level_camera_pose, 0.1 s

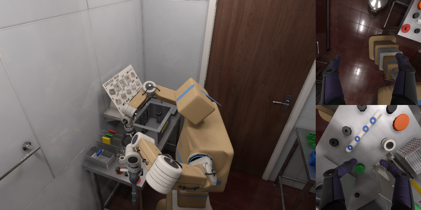R -194 1039 1058, 1 100 0, -94 1 -33, 54, tips 0 -35 146, 0 36 146. L -101 864 586, 0 100 0, 4 0 100, 126, tips 0 75 146, 0 -74 147. Base. Camera 1173, 0 55 84, 100 0 0
R452760514501600500406501467054t500500500i500500500 L475716396500600500504500600126t500500500i500500500 B500500500

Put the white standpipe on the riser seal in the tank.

R449768510500600500408500462055
